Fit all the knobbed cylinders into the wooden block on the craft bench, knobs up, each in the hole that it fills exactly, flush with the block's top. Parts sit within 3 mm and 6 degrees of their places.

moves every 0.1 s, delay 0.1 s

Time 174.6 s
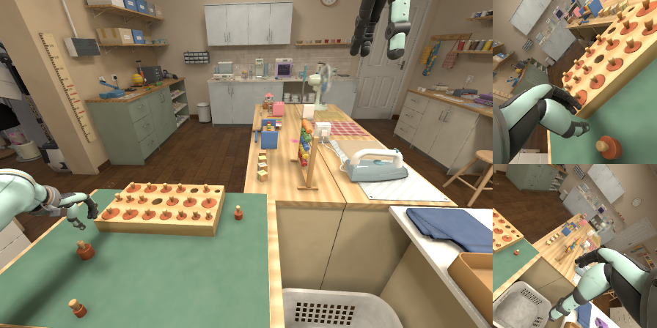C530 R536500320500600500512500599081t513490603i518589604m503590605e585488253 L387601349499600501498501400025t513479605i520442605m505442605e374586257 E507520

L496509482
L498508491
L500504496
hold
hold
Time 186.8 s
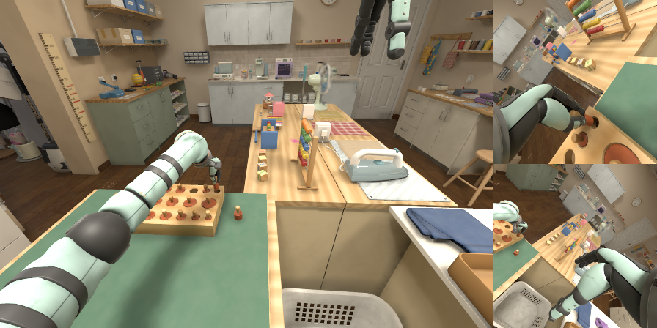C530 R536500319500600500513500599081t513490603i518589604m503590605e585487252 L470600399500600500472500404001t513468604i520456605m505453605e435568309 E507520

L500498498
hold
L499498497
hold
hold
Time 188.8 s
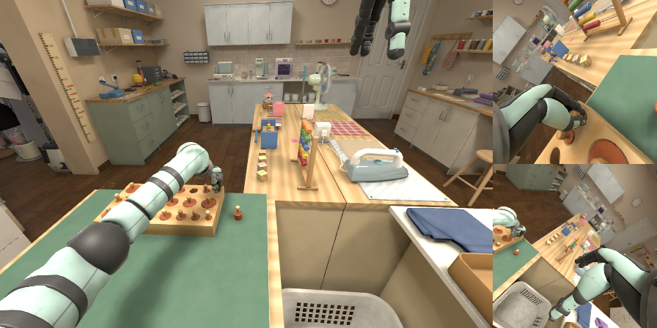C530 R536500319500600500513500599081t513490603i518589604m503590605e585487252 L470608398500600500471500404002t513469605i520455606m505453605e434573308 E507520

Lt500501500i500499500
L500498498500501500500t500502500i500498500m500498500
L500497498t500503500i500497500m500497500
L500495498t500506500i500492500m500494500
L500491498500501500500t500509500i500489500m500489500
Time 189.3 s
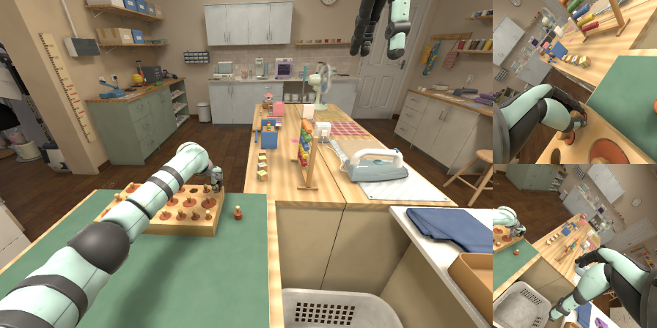C530 R536500319500600500513500599081t513490603i518589604m503590605e585487252 L470608398500600500470500405010t513473605i520451606m505449605e434572308 E507520

L500482498m500493500
L501475497t500504500
L507477490
L513484482500499500500
L521494474
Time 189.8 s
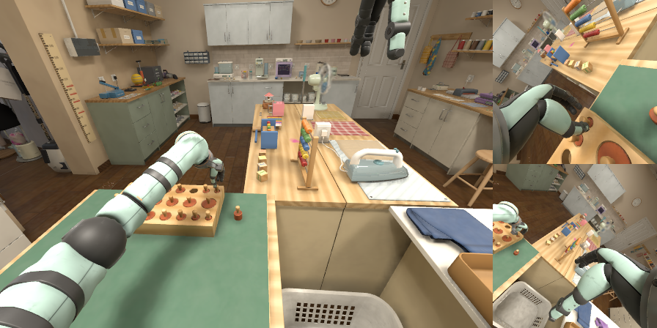C530 R536500319500600500512500599081t513490603i518589604m503590605e585487252 L473598394500600500470500405024t512479605i520442606m505442605e431571308 E507520

L528502467500499500500
L529507467
L525509471
L520510476499499499500
L515511482
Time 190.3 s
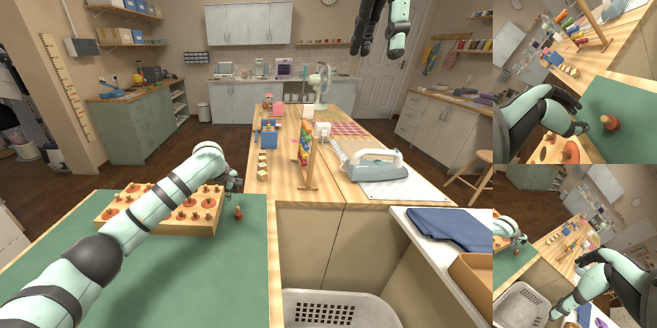C530 R536500319500600500513500599081t513490603i518589604m503590605e584487252 L487602379500600501472501404024t512479605i520442606m505442605e430580306 E507520

L509510489499500500500
L504508494
L502504497
hold
hold
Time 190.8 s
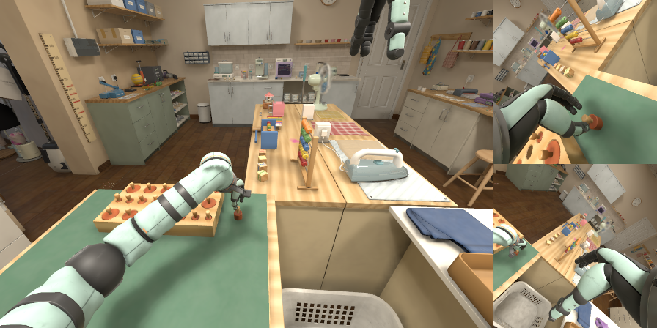C530 R536500319500600500513500599081t513490603i518589604m503590605e584487252 L490607376500600500472500404024t512479605i520442606m505442605e430583305 E507520

hold
hold
hold
L499498500
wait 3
L500509498t500492500i500507500m500505500
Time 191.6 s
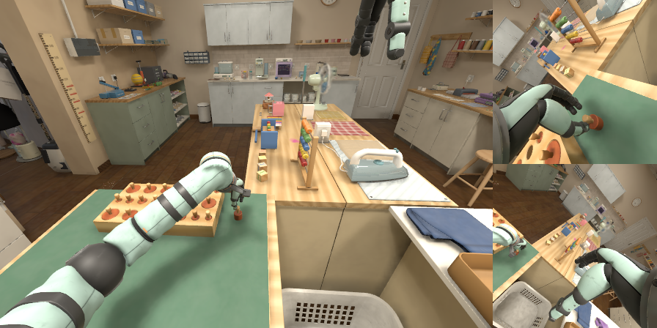C530 R536500319500600500513500599081t513490603i518589604m503590605e585487252 L489606376500600500472500404024t512479605i520442606m505442605e430582305 E507520

L499519498
L499517499t500492499i500507499m500505500
L499510499t500493499i500507499m500505500
L500504499t500494500i500506500m500505500
Lt500501500i500505500m500505500
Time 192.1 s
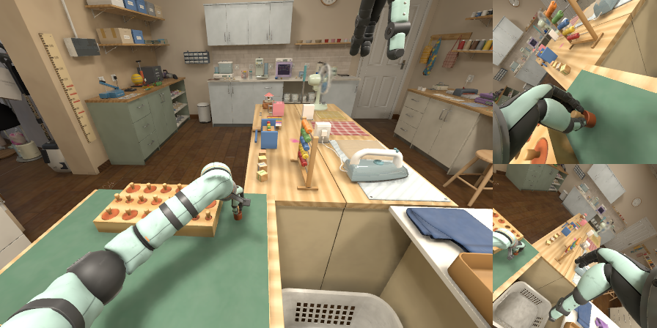C530 R536500319500600500513500599081t513490603i518589604m503590605e585487252 L489614376500600500471500404005t513469605i520453605m505450606e430586303 E507520

Lt500502500i500506500m500506500
L499496499t501495498i499501499m500502499
L498484500t501491498i499501499
L494471502500499500500
L483463508500497500500t500492498i499502499m500502499
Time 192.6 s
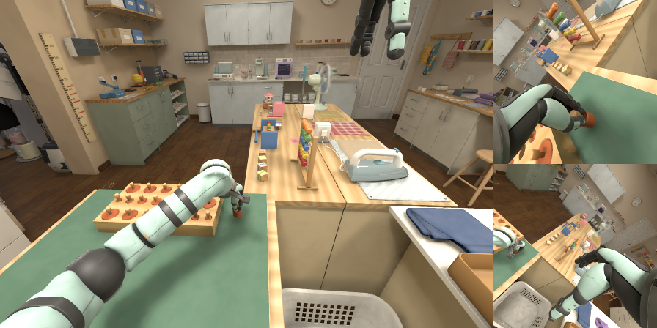C530 R536500319500600500513500599081t513490603i518589604m503590605e585487252 L488608377500600500472500404003t513468604i520454606m506451606e430583304 E507520

L471463514500495500500t500494498
L462469520500493500500m500504498
L457478523500492500500
L454485525500491500500
L453490525501491501500
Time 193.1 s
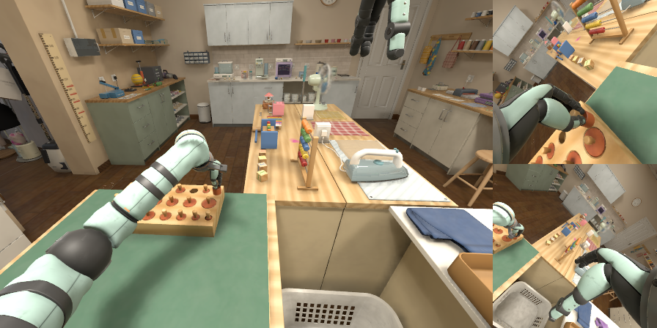C530 R536500319500600500513500599081t513490603i518589604m503590605e585487252 L467594389501600499485499401002t513467604i520454605m506451605e425573307 E507520

L458496522501492501500
L463500519501493500500
L472508514501495500500
L482513509501496501500
L491514504
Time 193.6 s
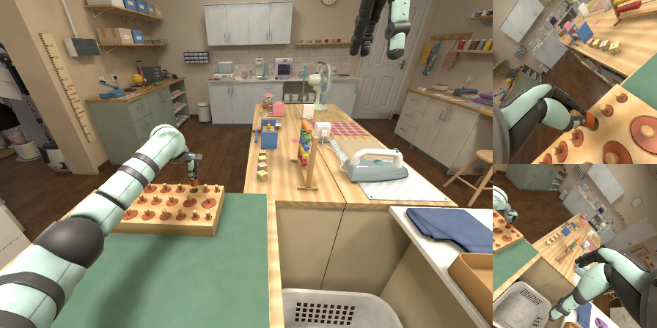C530 R536500319500600500513500599081t513490603i518589604m503590605e585487252 L449597399500600499497499400002t513467604i520454605m506451605e424569307 E507520

L497511500
L500505498
hold
hold
hold
hold
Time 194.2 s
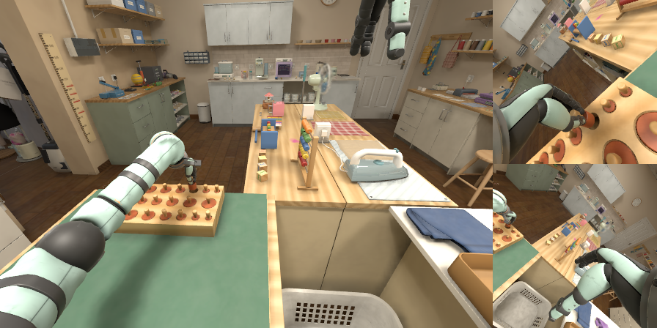C530 R536500319500600500513500599081t513490603i518589604m503590605e585487252 L448600399500600500497500400002t513467604i520454605m506451605e424571307 E507520

hold
L501499498
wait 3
L501501498
L502505498
L501508498
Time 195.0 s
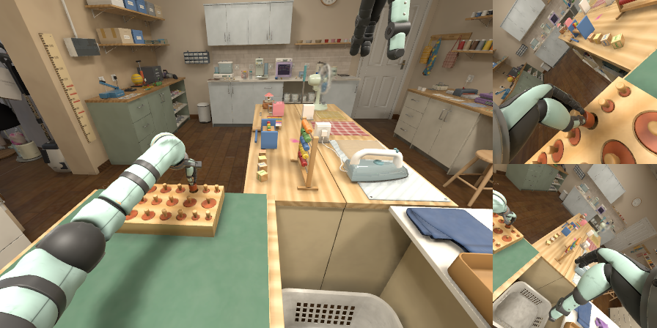C530 R536500319500600500513500599081t513490603i518589604m503590605e585487252 L449602399500600500497500400002t513467604i520454605m506451605e424571307 E507520

L500510498
L500512498
L500512498
L501507498
hold
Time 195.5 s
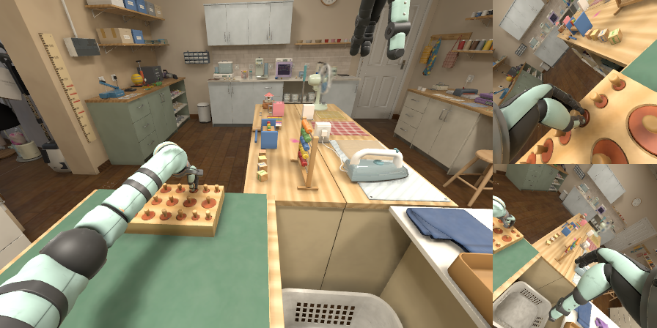C530 R536500319500600500513500599081t513490603i518589604m503590605e585487252 L449609399500600500497500400002t513467604i520454605m506451605e424574306 E507520

hold
L500498498
Lt500496499i500502499m499503499
Lt500499500i500501500m500501500
L500498498500499500500t500501500i500499500m500499500
Lt500501500i500498500m500498500
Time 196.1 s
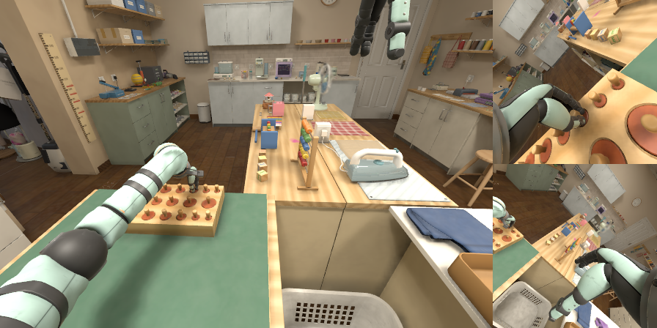C530 R536500319500600500513500599081t513490603i518589604m503590605e585487252 L449609399500600500498500400004t513469605i520454605m506451606e424575306 E507520

Lt500502500i500497500m500498500
L500497498t500502500i500497500m500497500
L500496498500499500500t500506500i500493500m500494500
L500495499t500509500i500490500m500492500
L501491499i500492500m500495500
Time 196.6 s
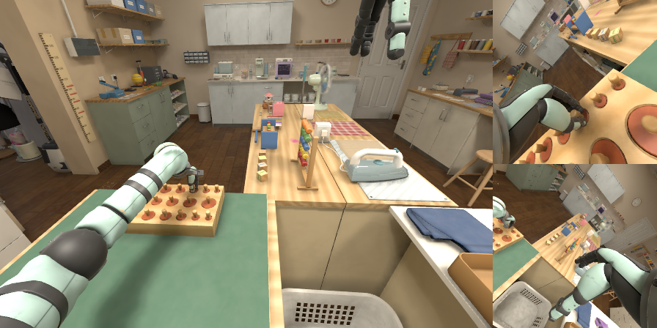C530 R536500319500600500513500599081t513490603i518589604m503590605e585487252 L449608399500600500499500400016t512474605i520446605m505444605e424574306 E507520

L501481498i500496500m500498500
L500471496e498486503
L499464487e489488500
L499461476
L499463467
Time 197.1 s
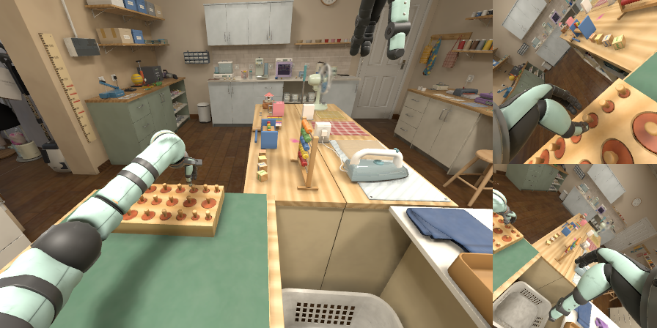C530 R536500319500600500513500599081t513490603i518589604m503590605e585487252 L449595396500600500499500400024t512479605i520442605m505442605e418570306 E507520

L499467462
L498472463499501500500
L498478466
L499484471499501500500
L500489476
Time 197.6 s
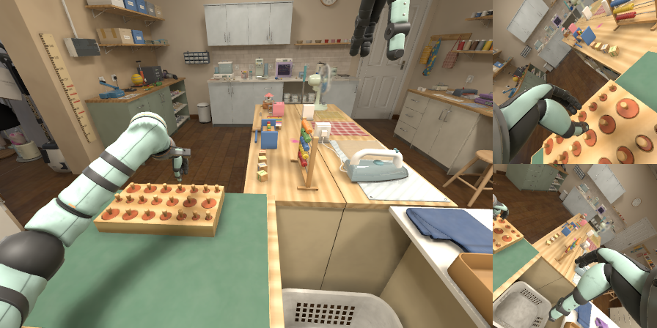C530 R536500319500600500512500599081t513490603i518589604m503590605e585487252 L448580376499600501498501400024t512479605i520442605m505442605e406570301 E507520

L500496484
L500502491
L500502495
hold
hold
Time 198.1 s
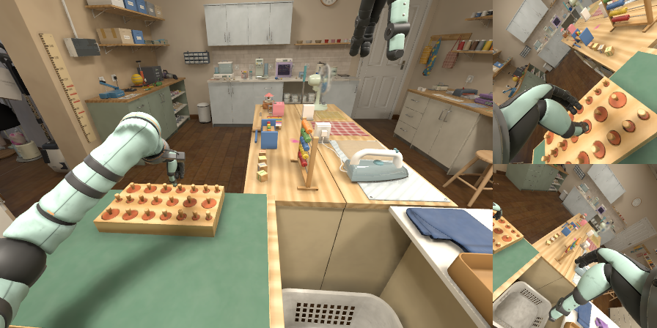C530 R536500319500600500513500599081t513490603i518589604m503590605e585487252 L448580372500600500498500400024t512479605i520442605m505442605e403571299 E507520

hold
hold
hold
hold
hold
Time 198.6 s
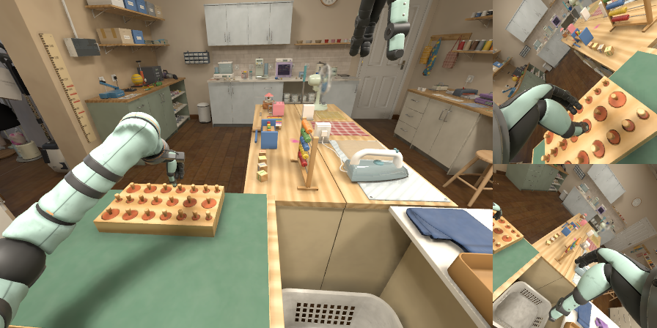C530 R536500319500600500513500599081t513490603i518589604m503590605e585487252 L448580372500600500498500400024t512479605i520442605m505442605e403571299 E507520

hold
hold
hold
hold
hold
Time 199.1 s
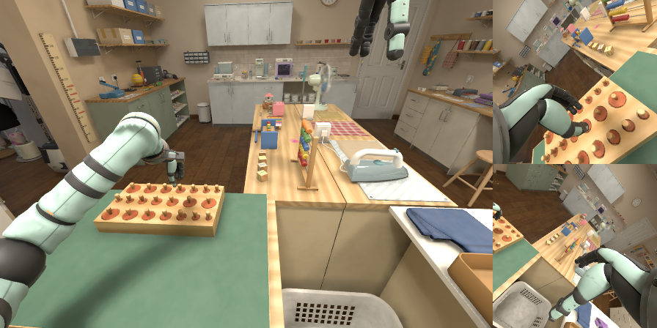C530 R536500319500600500513500599081t513490603i518589604m503590605e585487252 L448580372500600500498500400024t512479605i520442605m505442605e403571299 E507520

done
